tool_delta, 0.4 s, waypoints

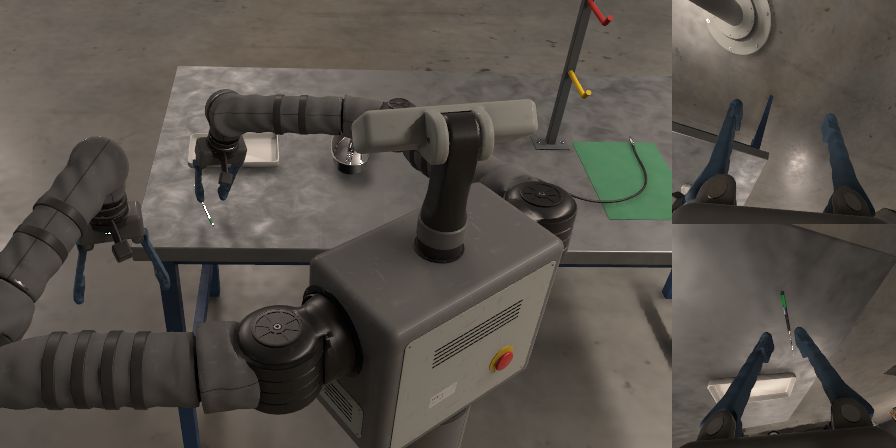R -232 1040 1338, -22 95 20, -92 -14 -38, 34. L -320 913 909, 0 100 0, -96 0 -28, 124. Camera 1090, 3 64 77, 100 -4 0

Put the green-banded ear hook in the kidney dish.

R503511502499499499500 L500500500500500500500
